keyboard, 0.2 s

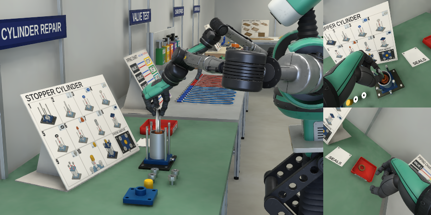R 116 294 1869, 0 100 0, -98 0 21, 22, tips 15 22 124, 15 73 126, 7 44 74, -10 40 66, -21 39 59. L -13 351 1495, 9 95 30, 98 -3 -20, 4, tips 16 -33 124, 16 -58 126, 7 -45 62, -10 -43 56, -22 -42 51. Base. Camera 525, 0 22 98, 100 0 0

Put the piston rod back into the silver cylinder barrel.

L> f4 x4
